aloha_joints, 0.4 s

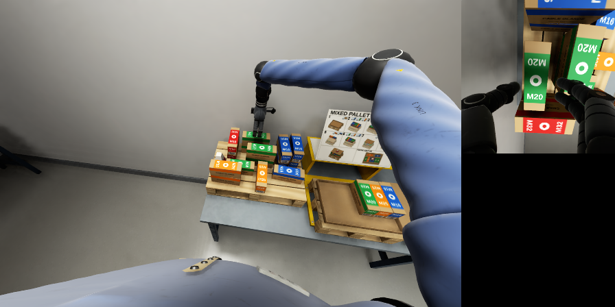R joints 93 9 -112 66 -71 11 -36, 919 6 311, 0 0 -100, -100 -7 0, 69, tips 0 -46 176, 15 45 178, -15 45 178. Torso joints 902. Base. Camera 135 12 993, 63 13 -77, 20 -98 0
[1.617, 0.160, -1.955, 1.147, -1.244, 0.190, -0.631, 0.45, 0.000, -0.046, 0.176, 0.015, 0.045, 0.178, -0.015, 0.045, 0.178, 0.902, 0.000, 0.000, 0.000]

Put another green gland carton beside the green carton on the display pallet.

[1.564, 0.141, -1.974, 1.090, -1.205, 0.172, -0.658, 0.46, 0.000, -0.047, 0.177, 0.015, 0.045, 0.178, -0.015, 0.046, 0.178, 0.902, 0.000, 0.000, -0.001]
